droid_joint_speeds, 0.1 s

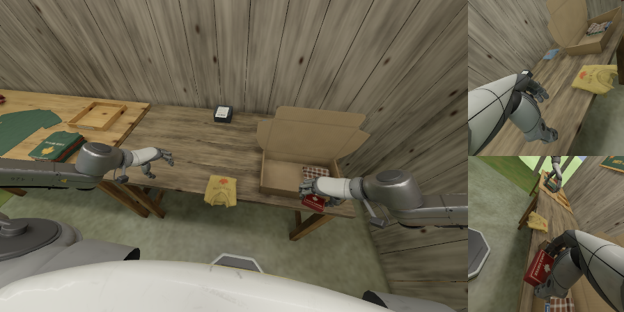R joints 83 85 -135 133 -17 -8 71, 400 -247 183, 8 -1 -100, 34 94 1, 68, tips 12 9 134, 25 92 136, 7 93 135, -11 89 131. L joints 40 99 -91 127 -18 -12 94, 442 366 184, 8 -5 -100, -85 51 -9, 68, tips 12 -9 134, 25 -93 136, 7 -94 135, -12 -94 131. Torso joints 843. Base. Head 9 52. Camera 129 12 735, 61 9 -79, 15 -99 0

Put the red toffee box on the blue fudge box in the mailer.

[0.06, -0.02, 0.05, -0.28, 0.09, 0.34, -0.06, 0.49, 0.000, 0.000, 0.000, 0.000, 0.000, 0.000, 0.000, 0.000, 0.000, 0.000, 0.000, 0.000, 0.01, -0.01, -0.01, -0.01, 0.01, 0.00, -0.01, 0.34, 0.000, 0.000, 0.000, 0.000, 0.000, 0.000, 0.000, 0.000, 0.000, 0.000, 0.000, 0.000, 0.000, 0.000, 0.000, 0.00, 0.00, 0.00]
